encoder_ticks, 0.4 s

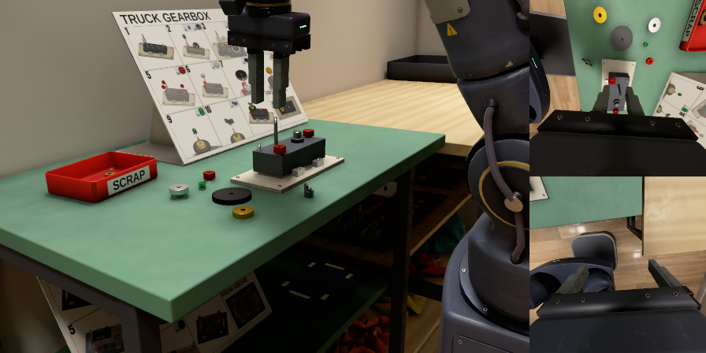R joints -16 -18 -4 108 -21 94 12, 266 -276 218, 0 0 -100, 0 -100 0, 110. L joints -8 20 19 95 -24 69 -54, 452 103 139, 11 -10 -99, 99 4 10, 28. Torso joints 396. Camera -22 703 263, 60 -74 -31, -78 -62 -3
1866,1845,2003,3277,1811,3117,2180,110,1956,2278,2259,3123,1778,2830,1432,28,396

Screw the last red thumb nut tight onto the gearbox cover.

1866,1845,2003,3277,1811,3117,2180,110,1898,2340,2140,3036,1807,2850,1950,28,396
